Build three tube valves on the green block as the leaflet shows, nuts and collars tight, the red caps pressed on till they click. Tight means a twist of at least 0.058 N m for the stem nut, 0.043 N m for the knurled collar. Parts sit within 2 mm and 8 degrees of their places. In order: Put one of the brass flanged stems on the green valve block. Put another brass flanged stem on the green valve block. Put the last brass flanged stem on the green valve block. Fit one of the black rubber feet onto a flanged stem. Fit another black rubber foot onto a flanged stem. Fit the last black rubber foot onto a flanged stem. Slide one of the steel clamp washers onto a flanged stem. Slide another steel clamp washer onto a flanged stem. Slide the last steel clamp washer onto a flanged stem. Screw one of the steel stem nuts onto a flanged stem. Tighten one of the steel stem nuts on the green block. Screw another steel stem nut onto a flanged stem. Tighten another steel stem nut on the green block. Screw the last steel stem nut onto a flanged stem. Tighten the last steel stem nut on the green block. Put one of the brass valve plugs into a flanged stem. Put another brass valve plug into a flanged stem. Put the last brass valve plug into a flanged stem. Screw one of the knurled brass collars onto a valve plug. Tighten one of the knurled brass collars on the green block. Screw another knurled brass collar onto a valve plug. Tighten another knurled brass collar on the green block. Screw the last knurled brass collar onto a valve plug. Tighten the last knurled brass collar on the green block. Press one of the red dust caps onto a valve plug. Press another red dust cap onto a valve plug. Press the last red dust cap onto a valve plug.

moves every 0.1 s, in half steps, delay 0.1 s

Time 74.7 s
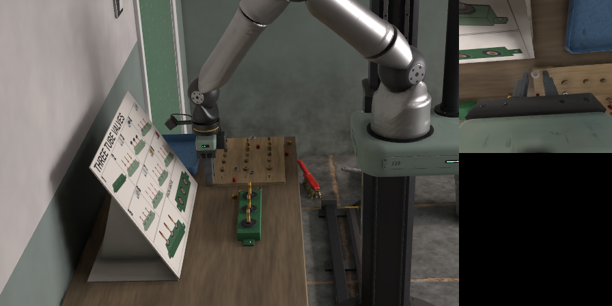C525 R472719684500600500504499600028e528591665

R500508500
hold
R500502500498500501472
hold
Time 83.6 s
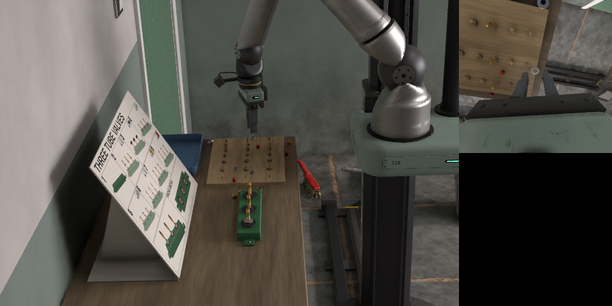C525 R501715750500600500478500598029e532583707

hold
R499518498500498500500
R499532498
R500530500
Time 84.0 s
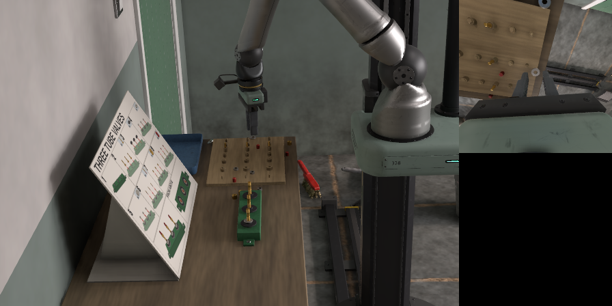C525 R501718750500600500478500597029e531584707

R500518500
R500508500
hold
hold
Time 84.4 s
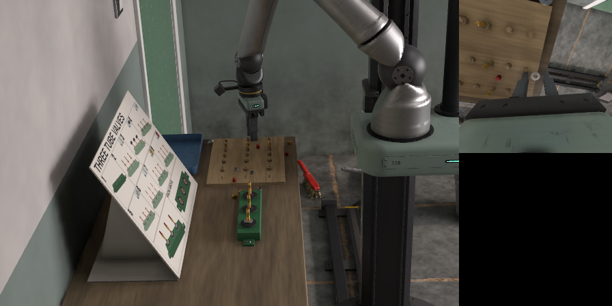C525 R501721750500600500478500597029e529586709

R500500500500500500471
hold
hold
hold
hold
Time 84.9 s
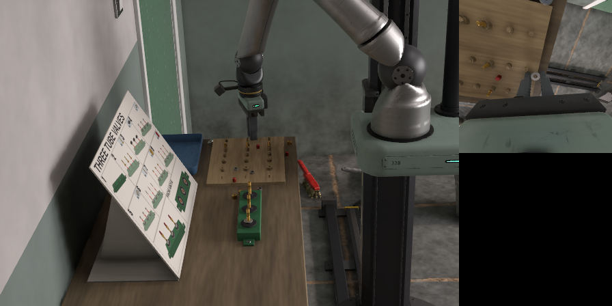C525 R501721750500600500478500597018e529586709

hold
R498474489
R499452475501502502500
R500458443500504504500
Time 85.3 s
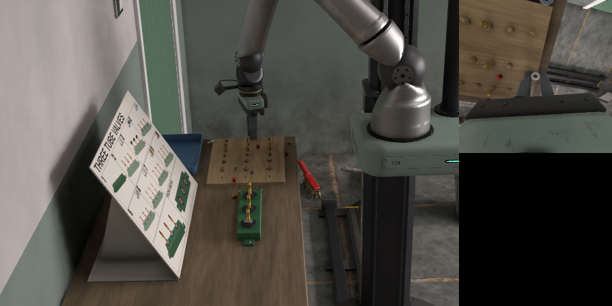C525 R500719749500600500478500597018e530585708

R496478415500504507500
R495488402498504508500
R494490400498502508500
R494490400498502508500
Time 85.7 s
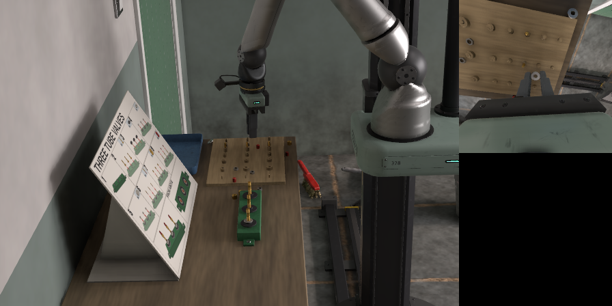C525 R500712732495600500481499598018e538577698

R496490399498504508500
R496490399498504508500
R494490400498504508500
R494490400498504508500
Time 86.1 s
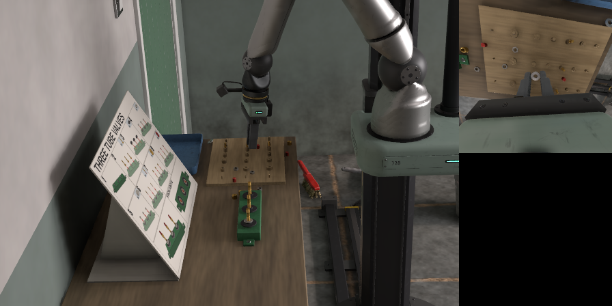C525 R499710710488599499483499599018e545573688

R496490399498504508500
R496490399498504508500
R494490400498504508500
R494490400498502508500
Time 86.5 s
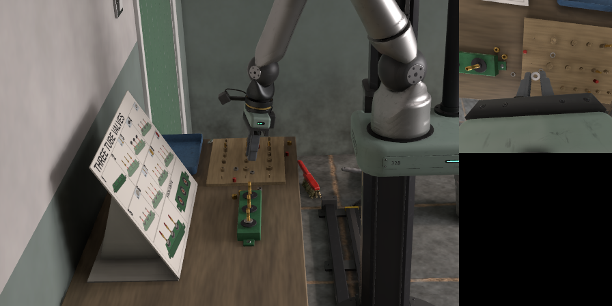C525 R498708687482598499487499599018e551571678

R494490400498502508500
R496490399498504508500
R496490399498504508500
R496490399498504508500e542514427
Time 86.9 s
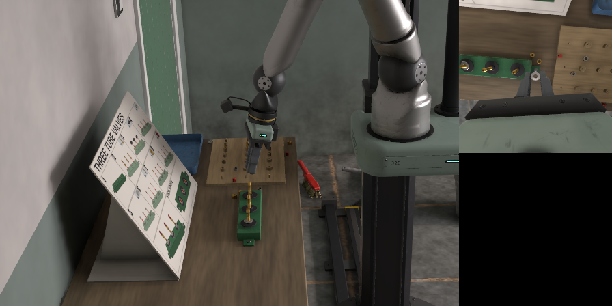C525 R497706665476597498489499599018e558571665

R495490402498502508500
R496492418499502506500
R496494441499502506500
R498496466
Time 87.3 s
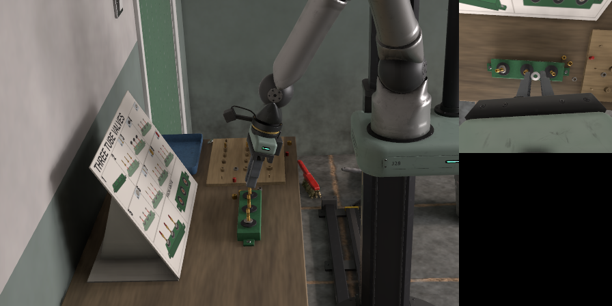C525 R496704644470596498492500600018e567574650

hold
R500500500
hold
hold
